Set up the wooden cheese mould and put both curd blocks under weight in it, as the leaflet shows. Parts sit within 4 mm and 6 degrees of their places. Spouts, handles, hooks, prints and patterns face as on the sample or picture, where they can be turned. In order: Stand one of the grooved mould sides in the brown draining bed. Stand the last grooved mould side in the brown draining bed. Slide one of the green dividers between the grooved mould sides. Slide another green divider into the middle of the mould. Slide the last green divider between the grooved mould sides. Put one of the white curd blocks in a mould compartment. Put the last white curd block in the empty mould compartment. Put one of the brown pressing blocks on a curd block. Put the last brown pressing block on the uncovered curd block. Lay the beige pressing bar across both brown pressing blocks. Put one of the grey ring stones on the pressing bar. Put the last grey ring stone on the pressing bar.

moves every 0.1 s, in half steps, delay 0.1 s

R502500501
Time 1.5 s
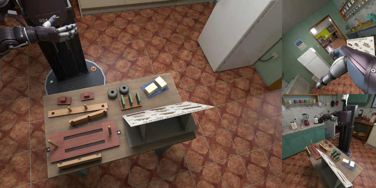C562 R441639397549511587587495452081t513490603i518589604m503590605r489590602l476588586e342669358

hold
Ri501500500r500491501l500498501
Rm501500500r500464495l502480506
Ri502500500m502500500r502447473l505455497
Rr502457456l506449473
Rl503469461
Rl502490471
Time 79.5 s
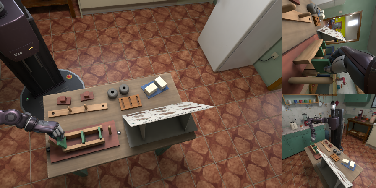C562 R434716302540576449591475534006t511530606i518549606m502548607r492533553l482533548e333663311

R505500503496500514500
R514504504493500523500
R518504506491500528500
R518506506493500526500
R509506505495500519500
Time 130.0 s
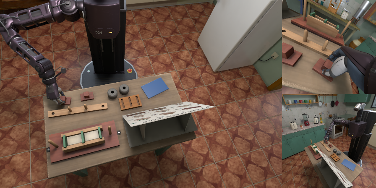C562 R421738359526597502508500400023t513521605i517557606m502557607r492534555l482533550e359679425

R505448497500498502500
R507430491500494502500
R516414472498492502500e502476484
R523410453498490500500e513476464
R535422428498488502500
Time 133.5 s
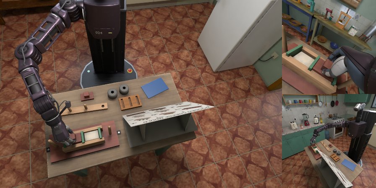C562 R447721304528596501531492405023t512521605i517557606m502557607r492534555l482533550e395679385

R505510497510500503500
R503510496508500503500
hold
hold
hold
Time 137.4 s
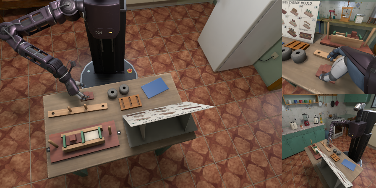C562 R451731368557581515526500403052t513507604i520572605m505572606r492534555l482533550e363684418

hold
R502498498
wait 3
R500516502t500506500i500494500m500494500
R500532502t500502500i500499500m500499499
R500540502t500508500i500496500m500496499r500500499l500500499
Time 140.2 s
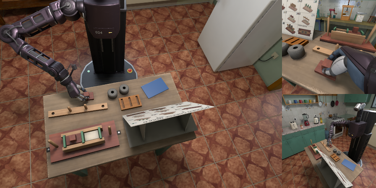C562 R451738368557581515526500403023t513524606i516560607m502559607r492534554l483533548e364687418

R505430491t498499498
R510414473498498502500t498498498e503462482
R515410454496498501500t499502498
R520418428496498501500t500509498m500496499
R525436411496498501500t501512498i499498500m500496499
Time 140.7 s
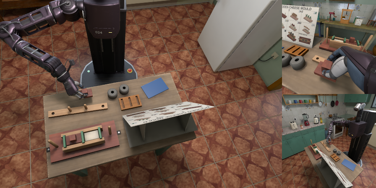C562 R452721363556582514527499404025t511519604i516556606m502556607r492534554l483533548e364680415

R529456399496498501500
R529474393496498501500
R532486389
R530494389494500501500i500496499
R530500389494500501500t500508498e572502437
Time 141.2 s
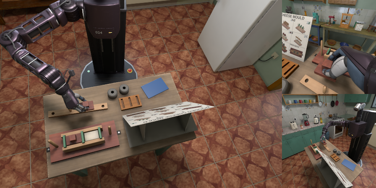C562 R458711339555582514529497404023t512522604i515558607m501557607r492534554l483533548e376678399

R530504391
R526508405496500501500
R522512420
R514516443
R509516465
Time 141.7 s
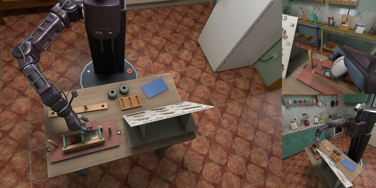C562 R465712314555583512530494405023t512522604i515558607m501557607r492534554l483533548e394680385

R504512484498500502500
hold
hold
hold
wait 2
R501498504
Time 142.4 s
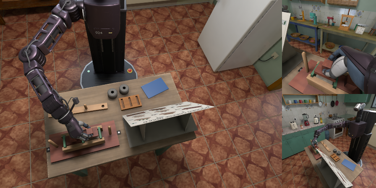C562 R466714309554583511530493405023t512522604i515558607m501557607r492534554l483533548e399681383

hold
hold
hold
R502500502496500497500
R502500502490502497500
R502502502488502496500
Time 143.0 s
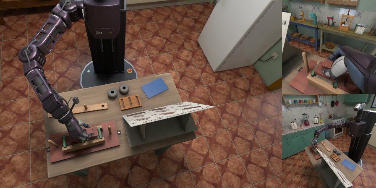C562 R466714310554583511530493405023t512522604i515558607m501557607r492534554l483533548e398681383

R502502502488502496500
R504506503
R502510502496500499500
R502510502
R502508502
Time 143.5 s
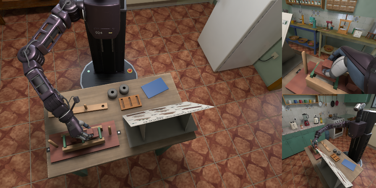C562 R466716309557582504528485405023t512522604i515558607m501557607r492534554l483533548e396683385

R504504503
R506502503
R502506502503500494500
R498512502503500490500
R496514499501500490500
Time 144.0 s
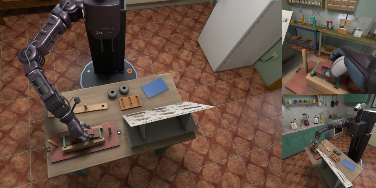C562 R466718310557582504529485405023t512522604i515558607m501557607r492534554l483533548e396685385

R498514502501500496500
R501508504
R501504506
R502504502506500501500
R502508498510500503500
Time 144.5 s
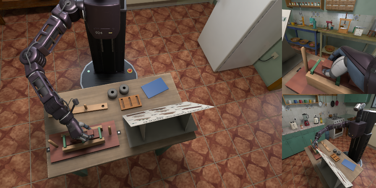C562 R466720310561579505528485405023t512522604i515558607m501557607r492534554l483533548e396687386

R505510497510500503500
R502510498508500503500
R500506500
hold
hold
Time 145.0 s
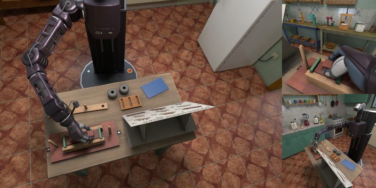C562 R466723309559580511528492404023t512522604i515558607m501557607r492534554l483533548e399687384

hold
R502500500t500504499i500498500m500497499
Rt501500500i500500501m500499500
Rt500498500i500502500m500502500
Rt500496500i499504499m499505500
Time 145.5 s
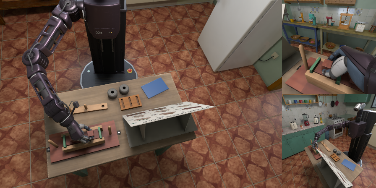C562 R466723309559580511528492404025t512521604i515559607m501557607r492534554l483533548e399688384

R502498502t500490500i500511499m500513499l500500501
R502494502t500482500i502518499m500519498r500500501
R502482502t500486500i504514499m504517498l500500501
R501468506500500502500i504507499m504508499r500500501l500500501
R491454521499502510500m504501499
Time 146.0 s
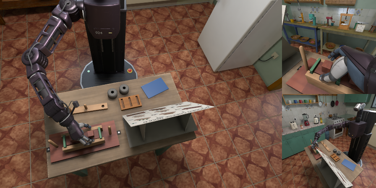C562 R466721309559580511528492404060t512504604i517576606m502577606r492534555l482533549e399687384

R480448542495502518500
R467464564494504527500i501500500
R460488579495504534500m500499500
R460508581495506538500
R463518577494506540500
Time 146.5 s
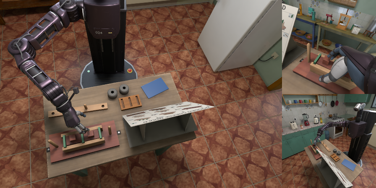C562 R459714321543590506527494404061t512503604i520576605m505576605r492534555l482533550e388677389

R465522574494504540500
R465528572496504540500
R466536570496504540500e482490516
R468544568496504540500
R471554561497504536500
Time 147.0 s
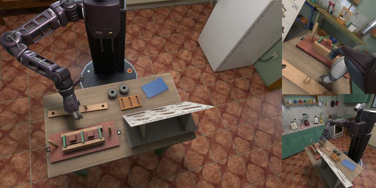C562 R449722338512599500524497403061t512503604i520576605m505576605r492534555l482533550e380674395

R478564551497504534500
R487560533498504526500
R495546518498502516500
R499526506499502508500
hold
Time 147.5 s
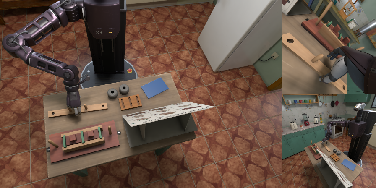C562 R444734347490600498521500402061t512503604i520576605m505576605r492534555l482533550e380677395

R502502500
hold
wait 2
R502508502t500507500i500494500m500494500
R502516500t501504500i500499500m500498500
R500528500t501514500i500494500m500494500r500500499l500500499
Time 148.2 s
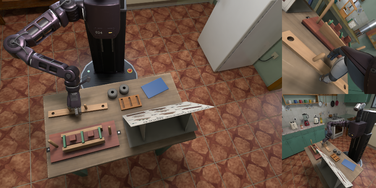C562 R444736347489599498521500402055t512506604i520573605m505573605r492534555l482533550e381678394

R500532500t500505500i500495500m500495500r500500501l500500501
R500532502t500504500l500500501
R502522502t500501500i500495500m500495500r500500501
R502512502t500508499r500500499l500500499
Rt501520496i499491499m500491498r500500498l500500498
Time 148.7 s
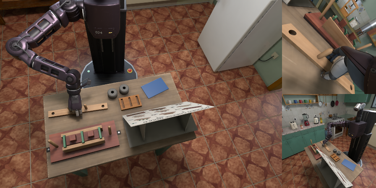C562 R444743347490599498521500402040t513513604i520567605m505566605r492534556l482533550e381682394

Rt500505500i500496500m500497500r500500499l500500499
Rt500494501i500501500m500501500r500500501l500500501
Rt500492501
Rt501506500i498492500m498492500
Rt501507500
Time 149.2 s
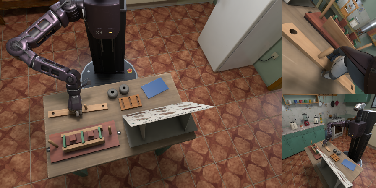C562 R444743347490599498521500402037t513515605i519565605m505565605r492534556l482533550e381682394

Rm499492500
Rt501509499i499492499m500491499
Rt502515498i499490498m500490499
Rt502520496m500491498
Rt502524495
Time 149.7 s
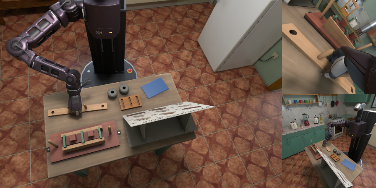C562 R444743347490599498521500402030t513516605i517559606m503558606r492534556l482533550e381682394

Rt502526493
Rt502528493
hold
hold
R502488500
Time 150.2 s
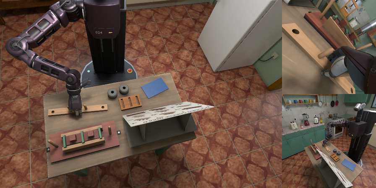C562 R444743347489599498521500402029t514519606i517561606m503560607r492534556l482533550e381682394

R502474498500498500500
R505450493
R508434483500496500500
R515418466500496500500
R520412448500494500500
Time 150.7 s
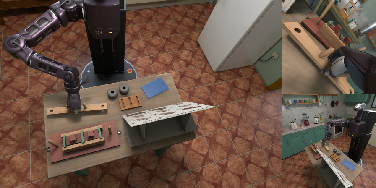C562 R444733345490599498522500403029t515520606i517562606m503561607r492534556l482533550e381678394

R523414435500494500500
R527418425500492500500
R530424419500492500500
R530430415500492500500
R533434414498494500500
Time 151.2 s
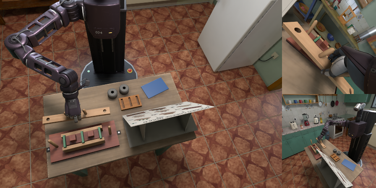C562 R450714327490599498528501404029t515520606i517562606m503561607r492534556l482533550e389669388

R530440415498494500500
R529454421
R526472433498496500500
R519494454
R510510475498498502500
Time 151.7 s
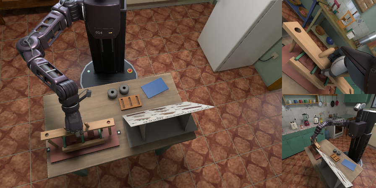C562 R456703310490600498532501405029t515520606i517562606m503561607r492534556l482533550e405664380

R503512490
hold
hold
hold
R501502504499496504500
R501504506499494508500
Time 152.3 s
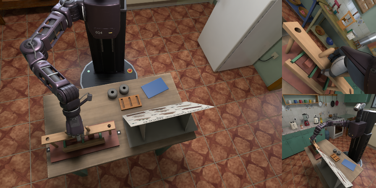C562 R457705306490599497533500406029t515520606i517562606m503561607r492534556l482533550e408665379

R501508506497494506500
R501510504
R502512502
R502514502
R502514502
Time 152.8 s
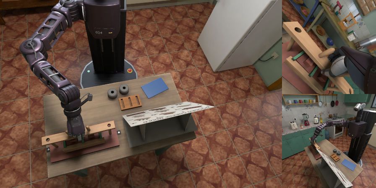C562 R457708307487599495536500407029t515520606i517562606m503561607r492534556l482533550e407666379

R502514502
R502514502
R502518502
R502522502
R502524502
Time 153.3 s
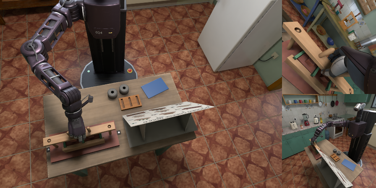C562 R457711307487599495536500407029t515520606i517562606m503561607r492534556l482533550e407668379

R502520502
R502514502
R502508502
R502506502
hold
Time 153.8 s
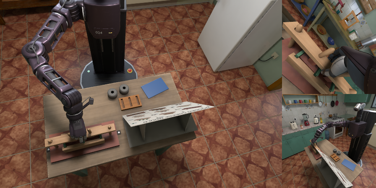C562 R457716307487599495536500407029t515520606i517562606m503561607r492534556l482533550e407670379

hold
R502502502t498502499i500491499m500492498
Rt499501500i500497500m500497500
Rt500499500i500501500m500501500
R499500504502500502500t501499500i500504500m500504500
Rt501497499i499506499m500506499
R502494502t499486499i501516499m501515498
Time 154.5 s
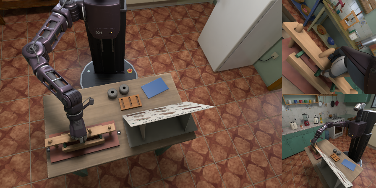C562 R457717307487599496536501407034t515517606i517563607m502562607r492534556l482533550e408670379

R502482500t498477498i502523498m502523498
R502464502t498477498i502518499m502522499
R503438507501496496500i502508499m502513499
R510416516503492492500i501503499
R523416538506488487500t500499500
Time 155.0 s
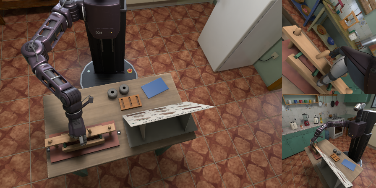C562 R457711307487599496536501407081t513491604i519587605m504588606r492534556l482533550e407667379

R539432564506484485500
R552464586509482481500e465482515
R557494595511480479500e466502513
R559518597513478478500e468520512
R559534595513478478500e475532508
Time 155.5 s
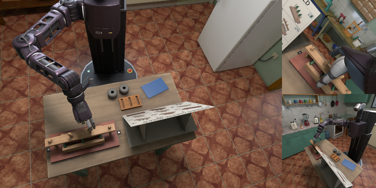C562 R467698322501600501548500412081t513490603i519589604m505589605r492534556l482533550e401662382

R559546595515476478500e477536509
R557550595517476478500
R556550591519476479500
R556554591519476479500
R556554589519476479500
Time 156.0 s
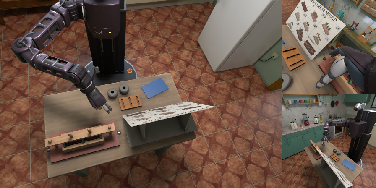C562 R481708345517597515564501423081t513490603i519589604m505589605r492534556l482533550e397670383

R556554589519478480500
R556554589519480482500
R556554589516480484500
R555552585514482488500
R549546578514484490500
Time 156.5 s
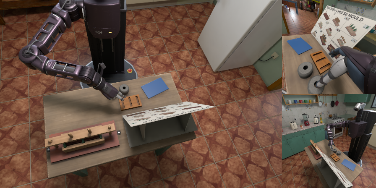C562 R494721367527590533577500436081t513490603i519589604m505589605r492534556l482533550e399683383

R540534560511490493500
R526524542507494495500
R515512522
hold
hold
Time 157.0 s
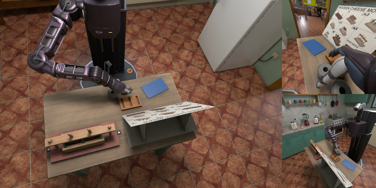C562 R502729379529586542582500443081t513490603i519589604m505589605r492534556l482533550e404691383

hold
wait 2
R500512502t500506501i501491501m500495500
R500524502
R502540502i500493501m500495500
R502546500i500494500m500495500
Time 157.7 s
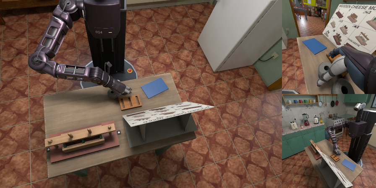C562 R502732380529586542582500443075t513495604i520580605m505585605r492534556l482533550e404692384

R502542502i500495500m500495500
R500530500t500496500i500495500m500495500
R502516502t500495499i500495500m500495500
Ri500495500m500495500
Ri500495500m500495500
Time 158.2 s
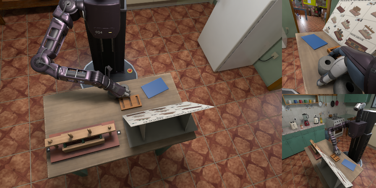C562 R502740380529586542582500443070t513493604i520573605m505577605r492534556l482533550e404697385

Ri500495500m500495500
Ri500501500m500495500
Ri500502500m500495500
Ri500502500m500495500
Rm500495500
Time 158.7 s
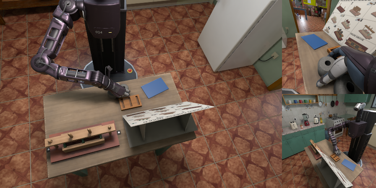C562 R502740380529586542582500443066t513492604i520571605m505570605r492534556l482533550e404697385

Rt500505501i500498500m500499500
Rt500515503i499493500m500496499r500500498l501500498
Rt500527502i499487499m500490498r500500497
Rt501532499i499485498m500486496l501500498
Ri499487498m500485496r500500497l500500498
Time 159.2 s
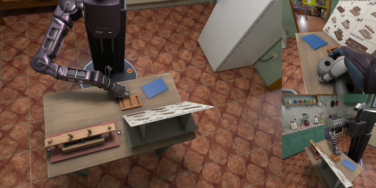C562 R502740380529586542582500443050t513504606i520566605m505567605r492534554l483533549e404697385

R502500500i499485497m500483495l500500498
Rr500500498l500500498
R502492500r500500498l500500498
R502480500r500500498e499484492
R499460496500508500500
R493438489500518500500r500501498l500501498
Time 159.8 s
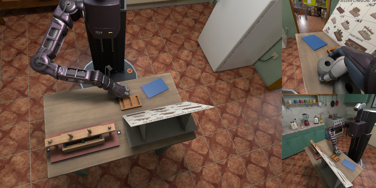C562 R502738380529586542582500443049t512504606i520565605m506566605r492533550l482533545e404696385

R487422478500528500500
R481418465500534500500t503526497
R474424454500538500500
R471434447500538500500r499501499l500501499
R469444445500540502500
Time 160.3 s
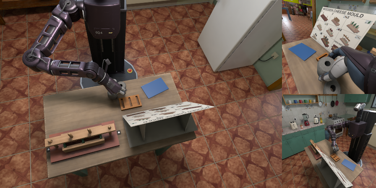C562 R499722373538586534567500426049t513504606i520565605m506565605r492534548l482534543e399688384

R469450445500540502500
R469456445500540500500
R471460445498540500500
R471464445498540500500
R471466445500540502500
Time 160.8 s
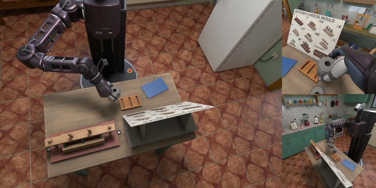C562 R491710357548586518536500407049t513503605i520565605m506565605r491535547l482535543e395682385

R471466445500540502500
R469468445500540502500
R469470445498540500500
R469472445500540500500e505474495
R470470443500540500500e509462493
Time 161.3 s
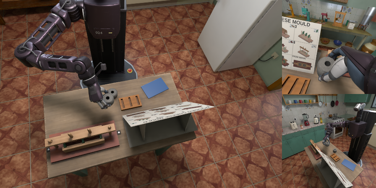C562 R483703343551586502503500400049t514503605i520565605m506565605r491535547l482535543e395678384

R470470441500540502500e507446491
R470470439498540502500
R467472437498540502500e513436496
R465470432500540500500e521430495
R462470428500540500500e523440495
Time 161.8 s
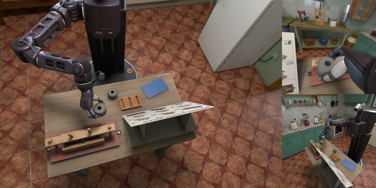C562 R475696327548586485470500405049t514503605i520565605m506565605r491535547l482535543e398667383

R464476428500538500500e529454494
R465486432500532502500e529472492
R471496445500526502500e523490493
R481508465498518502500e515504494
R490514484498510500500
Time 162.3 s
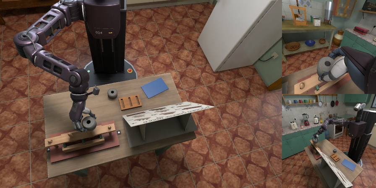C562 R467693310542586473445500416049t514503605i520565605m506565605r491535547l482535543e404657381

R497508495
hold
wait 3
R504496503t501526498i499488498m499486496r500501500
hold
hold
